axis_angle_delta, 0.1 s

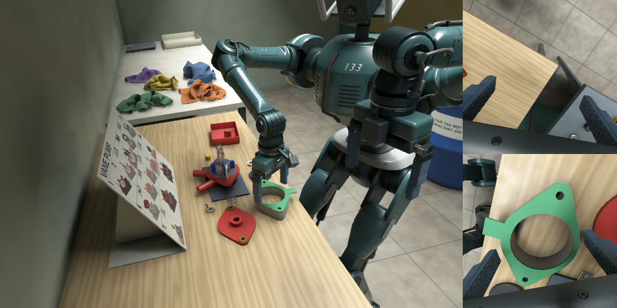R 391 46 53, 0 -1 -100, 96 28 0, 109. L 406 389 290, 0 0 -100, 0 100 0, 110. Base. Camera 850 689 624, -41 -77 -49, -86 50 -8

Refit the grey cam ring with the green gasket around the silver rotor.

right position: 0.0 -0.1 -1.3; rotation: -0.08 0.02 -1.00 0.6
left position: 0.0 0.0 0.0
base: 0.0 0.0 0.0
